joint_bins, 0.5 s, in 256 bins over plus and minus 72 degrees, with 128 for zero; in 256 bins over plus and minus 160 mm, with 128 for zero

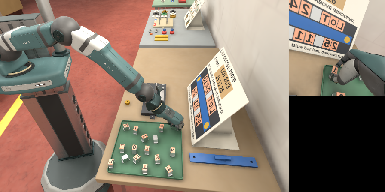R joints -64 69 67 4 23, 357 670 28, -18 18 -97, 70 71 0, 11, tips 15 28 124, 15 64 126, 6 44 71. Torso joints 765. Base. Camera 885 461 671, -77 11 -63, 18 98 -5

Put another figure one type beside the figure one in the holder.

128 121 133 130 129 20 128 128 128 128 128 128 128 128 128 128 128 128 128
